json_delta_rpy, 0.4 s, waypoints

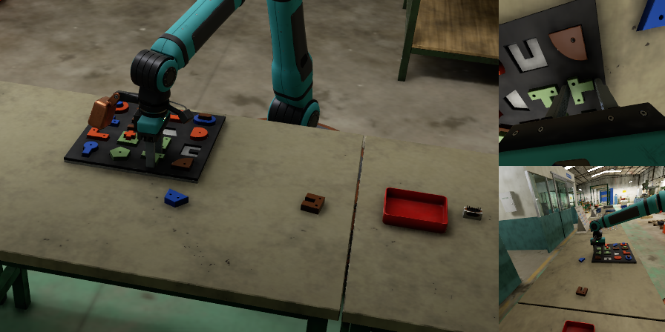R 692 -340 30, 0 0 -100, 99 -13 0, 48. Camera 2238 -70 1040, -84 -2 -55, -7 100 6

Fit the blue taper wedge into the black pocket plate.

{"arm": {"position": {"x": 25.1, "y": 12.2, "z": 28.9}, "rotation": {"roll": 0.1, "pitch": 0.0, "yaw": -3.9}}}
